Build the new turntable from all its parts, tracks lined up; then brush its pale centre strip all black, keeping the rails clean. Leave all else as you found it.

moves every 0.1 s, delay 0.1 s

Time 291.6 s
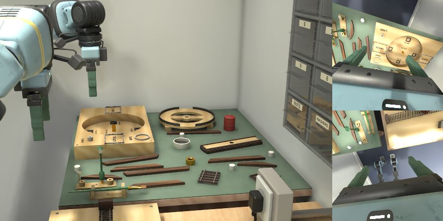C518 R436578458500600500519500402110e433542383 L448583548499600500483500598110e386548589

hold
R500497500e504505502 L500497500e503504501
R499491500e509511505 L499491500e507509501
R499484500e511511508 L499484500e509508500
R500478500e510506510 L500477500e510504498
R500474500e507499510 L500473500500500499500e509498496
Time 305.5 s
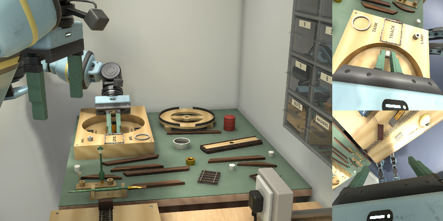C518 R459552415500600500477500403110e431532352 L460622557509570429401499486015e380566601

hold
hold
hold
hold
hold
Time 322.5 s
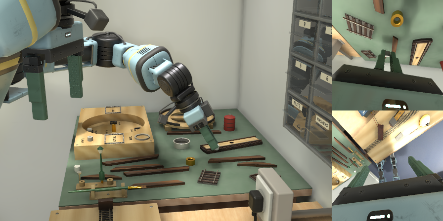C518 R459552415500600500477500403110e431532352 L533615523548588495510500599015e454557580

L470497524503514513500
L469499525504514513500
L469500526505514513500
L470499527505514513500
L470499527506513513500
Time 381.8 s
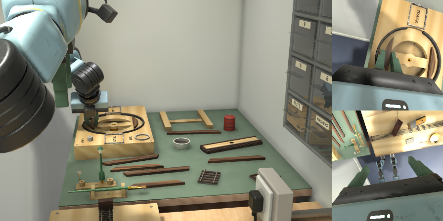C518 R456552430500600500519500402110e457532361 L439618576491583556599502514016e379553580

hold
hold
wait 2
L500495499
L501489497499498500500
L504486491497493499500
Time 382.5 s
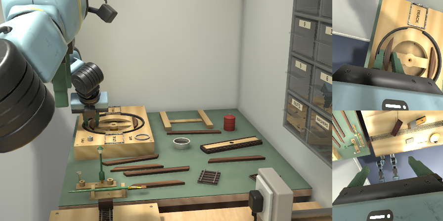C518 R456552430500600500519500402110e457532361 L440617575491583556599502514022e379553580

L508487485495487499500
L512489480494483499500
L514492477493482498500
L514496475493482497500e523496490
L515498474494482497500e521495490
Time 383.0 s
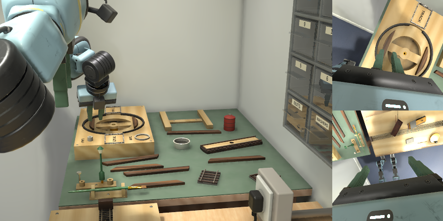C518 R456552430500600500519500402110e457531361 L445611566480588543591502540022e389550576

L516499473494482497500
L516501472494482496503
L517502473495482495500
L517501473495482495500
L517501473495482495500
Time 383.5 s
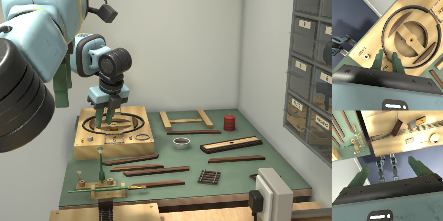C518 R456552430500600500519500402110e457531361 L453611552475593527575501566025e398550572

L518501473495482495500
L518501473495482494500
L518501473496482494500e512500491
L518502473497482494500e513499490
L519501474497483494500e512499490
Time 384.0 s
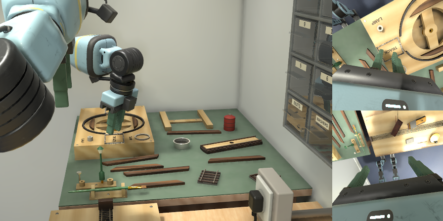C518 R456552430500600500519500402110e457532361 L464611536478597510545501589025e408552565

L519501474497482493500
L518503475498482493500
L517506476498482493500
L517508477499482493500
L516512480499482493500
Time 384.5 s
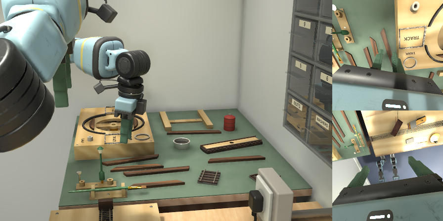C518 R456552430500600500519500402110e457531361 L473613524488599501516501599025e413553561

L514516482499483493500
L511517487500486494500
L507515490500489496500
L504511495500493498500
L503506498500496498500
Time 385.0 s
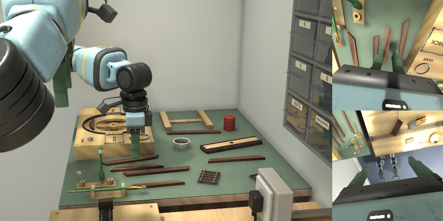C518 R456552430500600500519500402110e457531361 L480621515499600499487501599025e416557557

L501504499
L500503499
hold
hold
hold
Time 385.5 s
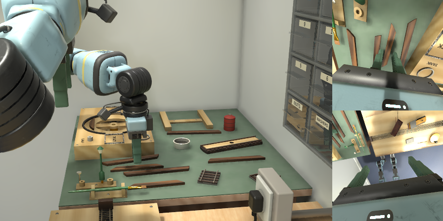C518 R456552430500600500519500402110e457531361 L481623515500600499484501599025e416558557

L499507501501499501500
L499514501e502502498
L499515501501499501500
L500511500
L500507500
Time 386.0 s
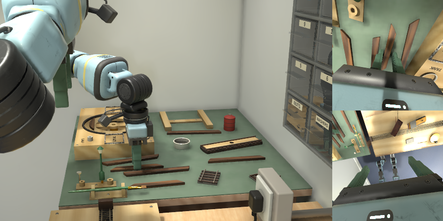C518 R456552430500600500519500402110e457532361 L480628515499600500482499598025e417559556

hold
hold
L500500500500500500487
hold
hold
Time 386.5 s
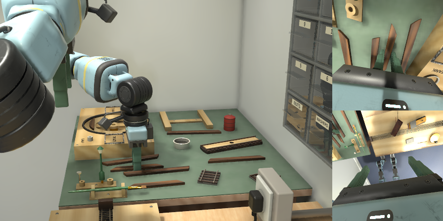C518 R456552430500600500519500402110e457531361 L480629515499600500482499598016e417560556

hold
L500499500
L500496500500500500495
L500493500
L500492500
L500492500
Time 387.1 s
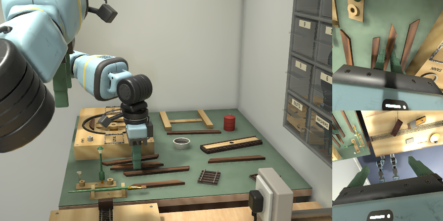C518 R456552430500600500519500402110e457531361 L480627515499600500482499598016e417559556

hold
hold
hold
L499494503500504500500
L499488506500509500500
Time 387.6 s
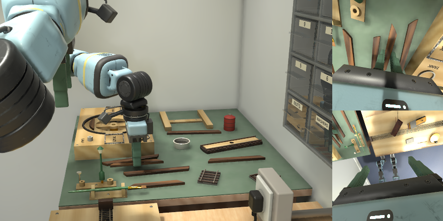C518 R456552430500600500519500402110e457531361 L480625515499600500483499599016e417559557

L498483511500514500500
L496481516500517500500
L496481520500519500500
L496485522500519500500
L495489525500519500500
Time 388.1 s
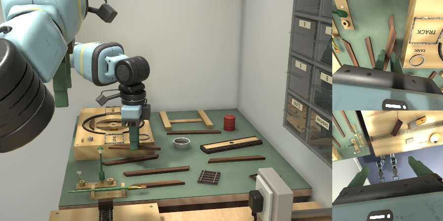C518 R456552430500600500519500402110e457531361 L479616523499600500512500599016e413555561

L494491527500519500500e486492512
L494494528501519500500
L494495530501520500500
L494497530500520500500
L494497531500519500500
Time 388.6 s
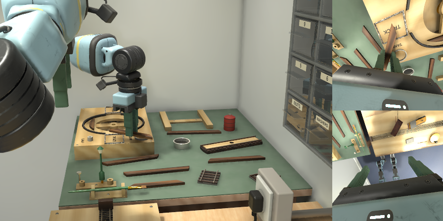C518 R456552430500600500519500402110e457531361 L475612540500600500551500586016e404553568

L494497531501519500500
L494496531501519500500
L494497530501520500500
L494497531500520500500
L494497531500520500500
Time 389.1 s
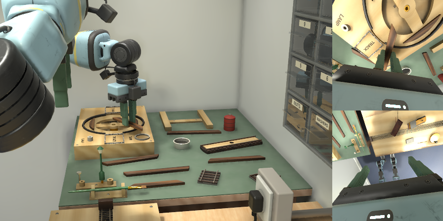C518 R456552430500600500519500402110e457531361 L472611555500600501576499565016e398553572

L494497530500519500500e489496506
L494499529501519500500
L494501529501519500500
L494505528500519500500
L495508525500518500500
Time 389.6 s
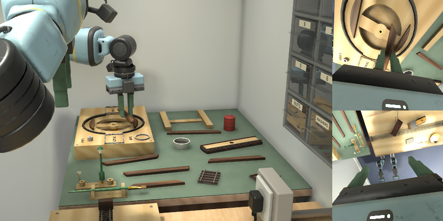C518 R456552430500600500519500402110e457531361 L468610571500600501594500534016e392552575

L496509518501514500500
L498507511501509500500
L499506506500506500500
L500504503500503500500
L500502501500501500500
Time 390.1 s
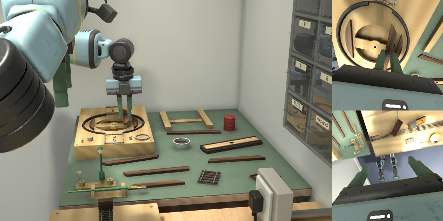C518 R456552430500600500519500402110e457531361 L467614578500600501599500515016e390554576

L500501500500501500500
L500501500
hold
hold
L500506499499500501500
L501511499
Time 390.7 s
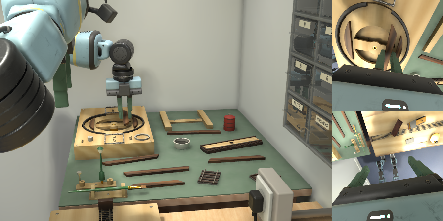C518 R456552430500600500519500402110e457531361 L467615578500600501599500514016e390555576

L504510500499500501500
L507506501
L509503501
L508501501
L505501501
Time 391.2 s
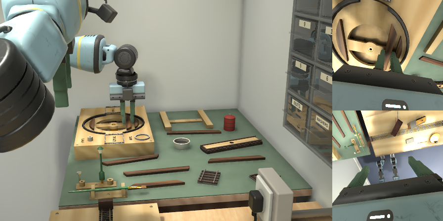C518 R456552430500600500519500402110e457531361 L469619578499600499599501514016e393556574

L503501500500500500510
L502500500500501500505
hold
L500500500
hold
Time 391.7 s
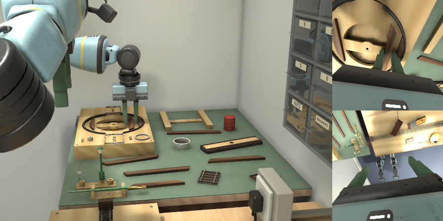C518 R456552430500600500519500402110e457531361 L471619579499600499599501513021e395557573

hold
L500495499
L500490497500502500500
L501487489500507500500e500492500
L502487479500513500500e502491499
L503488473500516500500
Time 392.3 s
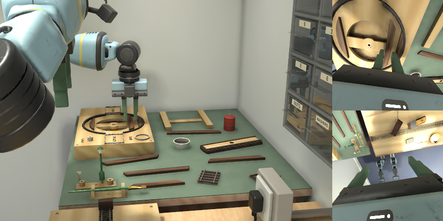C518 R456552430500600500519500402110e457531361 L471614574499600500600501503021e395554573

L503488470500518500500
L502489469500519500500
L503490469500518500500
L503490469500518500500
L503490469500519500500
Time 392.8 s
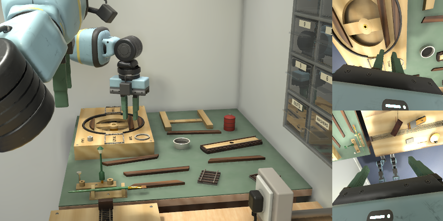C518 R456552430500600500519500402110e457531361 L473609559499600500596501472021e397552572

L503490469500519500500e509492494
L503491469500518500500e511493493
L502491470500518500500
L502493470500518500500
L503496472500518500500
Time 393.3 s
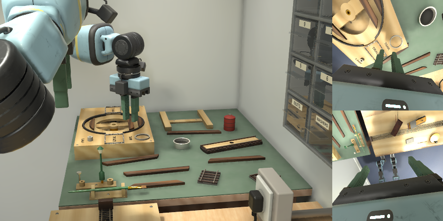C518 R456552430500600500519500402110e457531361 L475603541499600501579501438021e403550568

L503502474500519500500
L502509478500518500500
L502515481500518500500
L501524486500518500500e505506496
L501530489500518500500
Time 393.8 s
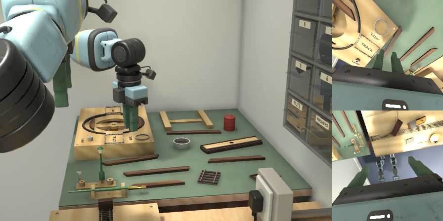C518 R456552430500600500519500402110e457531361 L476608530499600501555501417021e407551565

L501532493500515500500
L501529496500512500500
L501519498500508499500
L500511499500505499500
L500506500500503500500
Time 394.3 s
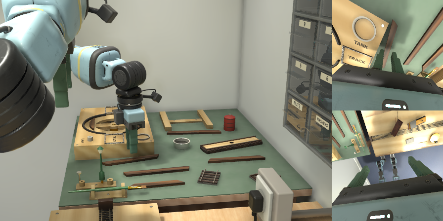C518 R456552430500600500519500402110e457531361 L476622527500600501534501406021e409557564

L500503500
L500502500
hold
hold
hold
L499507499499501500500
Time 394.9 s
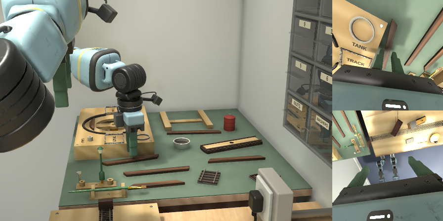C518 R456552430500600500519500402110e457531361 L476623527500600501533501406021e409558564

L498513499499501501500
L499515500
L500511500
L499506500
L500502500
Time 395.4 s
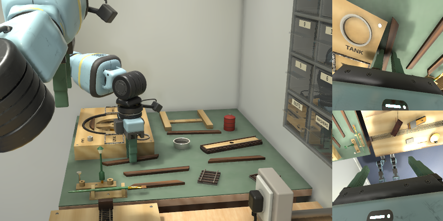C518 R456552430500600500519500402110e457531361 L476629527499600500532501405021e410561563

hold
L500500500500500500491
hold
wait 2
L500499500500500500495
L500496500
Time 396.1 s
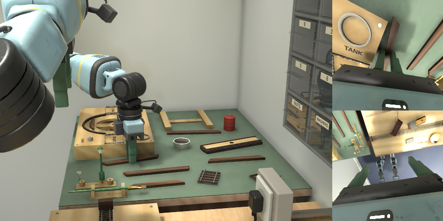C518 R456552430500600500519500402110e457531361 L476629527499600500532501405016e410561563

L500493499
L500492499
L500493500
L500496501
L500498500
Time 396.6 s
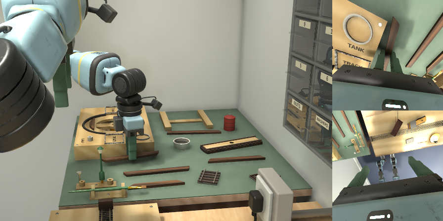C518 R456552430500600500519500402110e457531361 L476626527499600500532501405016e409559564

hold
hold
L500490501500499500500
L499478503500498500500e499487502
L499463504500497500500
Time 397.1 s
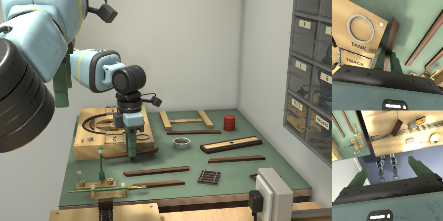C518 R456552430500600500519500402110e457531361 L476622527499600500533500406016e409559564

L498453505500495500500
L498448508500493500500
L496452512500491501500
L495466517499487501500e492483505
L495481521500483500500
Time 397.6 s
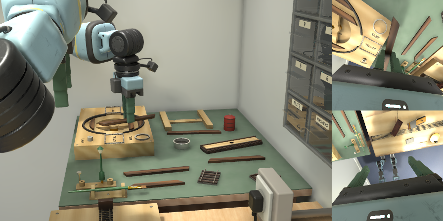C518 R456552430500600500519500402110e457531361 L474597533499600500548500412016e405547567

L495494523500481500500
L495503523500482500500
L494508524500482500500
L494510524500482500500
L495510524500481500500
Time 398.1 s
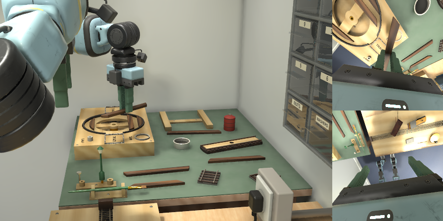C518 R456552430500600500519500402110e457531361 L471597544499600499573500431016e400547570

L495511524500481500500
L495512523500482500500
L494511523500482500500
L494511524500482500500
L495511523500482500500
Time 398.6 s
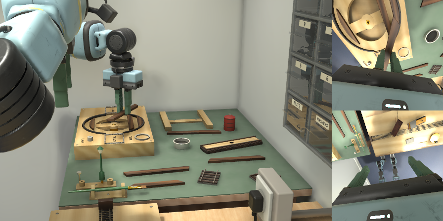C518 R456552430500600500519500402110e457531361 L468603557499600499592500461016e394550574

L495511523500481500500e490502505
L494512524500482500500e492499504
L494512524500482500500e492503504
L495512524500482500500e493504503
L495513521500484500500
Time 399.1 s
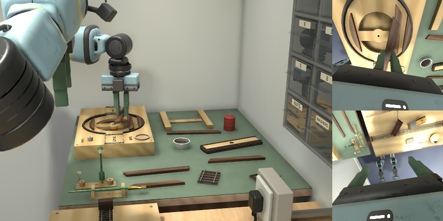C518 R456552430500600500519500402110e457531361 L465610570499600499600501494016e389552576

L497508517500488499500
L496509512500492500500
L498505508500495500500
L500503504
L500502502501499500500
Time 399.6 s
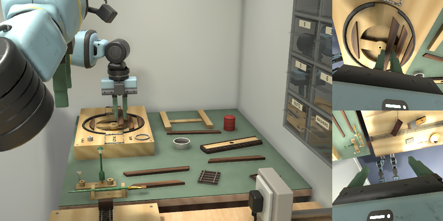C518 R456552430500600500519500402110e457531361 L463614577500600499599500512016e386554578

L500501501500499500500
hold
hold
hold
L500506500501500501500
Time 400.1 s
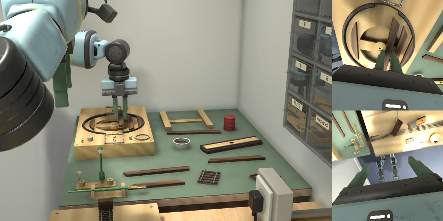C518 R456552430500600500519500402110e457531361 L463614577500600499599500513016e386554578

L501511500
L504510500501499501500
L506506501
L507503501
L507502501
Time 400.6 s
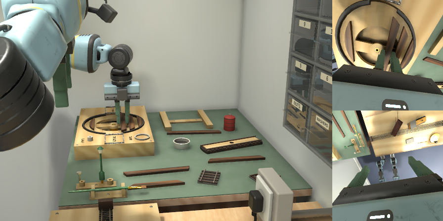C518 R456552430500600500519500402110e457531361 L465618578498600500599502514016e389555576

L505501500
L503501500500500500510
L501501500500500500505
L500500500
hold
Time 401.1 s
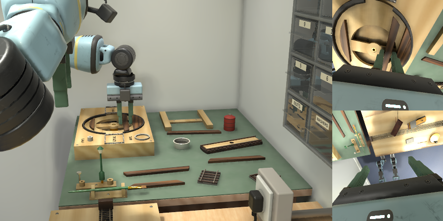C518 R456552430500600500519500402110e457531361 L467619578498600500599502514021e391556575

hold
hold
L500495499500501500500
L501489497500503500500
L504486490500508500500
L507486481500514500500
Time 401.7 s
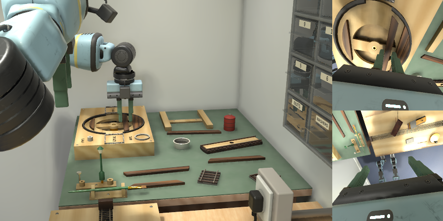C518 R456552430500600500519500402110e457531361 L467616577498600500599502511021e391555576

L510489475500517500500
L511493472500518500500e512494494
L512497470500519500500
L513499469500520500503
L513501467500520500500
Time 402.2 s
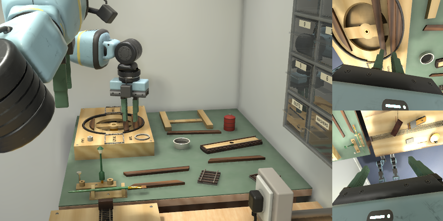C518 R456552430500600500519500402110e457531361 L474612561499600500596501474023e398553572

L513503467500519500500
L513504468500519499500
L513504468500519499500e517499488
L513504467500519500500
L513503467500519500500
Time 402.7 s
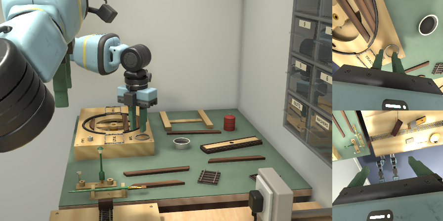C518 R456552430500600500519500402110e457531361 L480613545499600501583501444024e405553567

L513503467500519500500
L513503468500519500500
L513504468500519500500
L513504467500519500503e517500481
L513505468500519500500e517500480
